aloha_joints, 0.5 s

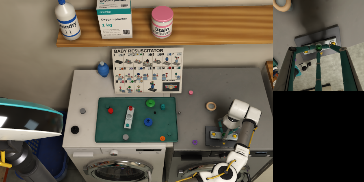R joints 80 78 -83 53 -89 85 -65, 478 -699 56, 0 0 -100, -77 -63 0, 26, tips 0 -19 200, 18 10 200, -17 9 200. Torso joints 362. Base. Camera -200 -289 1564, 54 5 -84, 3 -100 -4
[1.403, 1.358, -1.450, 0.917, -1.560, 1.480, -1.131, 0.15, 0.000, -0.019, 0.200, 0.018, 0.010, 0.200, -0.017, 0.009, 0.200, 0.362, 0.000, 0.000, 0.000]

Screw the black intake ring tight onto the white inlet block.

[1.458, 1.405, -1.407, 1.207, -1.602, 1.575, -1.025, 0.24, 0.000, -0.027, 0.200, 0.024, 0.013, 0.200, -0.024, 0.014, 0.200, 0.362, 0.000, 0.000, 0.000]
